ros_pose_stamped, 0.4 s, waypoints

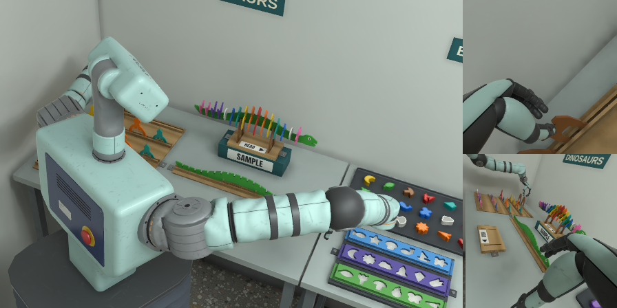R 499 -235 172, -32 32 -89, 41 89 17, 81, tips 13 -10 103, 18 89 104, 3 90 105. L 487 636 115, 0 0 -100, -90 -43 0, 18, tips 13 -24 105, 18 -55 105, 4 -55 105. Base. Camera -496 -868 1354, 54 54 -65, 74 -67 7
right_pose: {position: {x: 0.4988, y: -0.2349, z: 0.1722}, orientation: {x: -0.191, y: -0.954, z: -0.128, w: 0.192}}
right_gripper: {position: 0.0806}
right_thumb: {thumb_x: 0.0126, thumb_y: -0.0104, thumb_z: 0.1033}
right_index: {index_x: 0.0178, index_y: 0.0890, index_z: 0.1043}
right_middle: {middle_x: 0.0034, middle_y: 0.0896, middle_z: 0.1053}
left_pose: {position: {x: 0.4867, y: 0.6360, z: 0.1152}, orientation: {x: 0.845, y: -0.534, z: 0.002, w: 0.001}}
left_gripper: {position: 0.0185}
left_thumb: {thumb_x: 0.0127, thumb_y: -0.0236, thumb_z: 0.1047}
left_index: {index_x: 0.0177, index_y: -0.0546, index_z: 0.1054}
left_middle: {middle_x: 0.0036, middle_y: -0.0548, middle_z: 0.1052}
base: {forward: 0.0000, left: 0.0000, turn_left: 0.000}

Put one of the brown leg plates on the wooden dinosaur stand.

right_pose: {position: {x: 0.4989, y: -0.2349, z: 0.1721}, orientation: {x: -0.191, y: -0.954, z: -0.128, w: 0.192}}
right_thumb: {thumb_x: 0.0126, thumb_y: -0.0103, thumb_z: 0.1033}
left_pose: {position: {x: 0.4854, y: 0.6380, z: 0.0841}, orientation: {x: 0.847, y: -0.531, z: -0.001, w: 0.000}}
left_gripper: {position: 0.0127}
left_thumb: {thumb_x: 0.0128, thumb_y: -0.0289, thumb_z: 0.1037}
left_index: {index_x: 0.0177, index_y: -0.0519, index_z: 0.1049}
left_middle: {middle_x: 0.0036, middle_y: -0.0534, middle_z: 0.1052}
base: {forward: 0.0000, left: -0.0001, turn_left: 0.000}
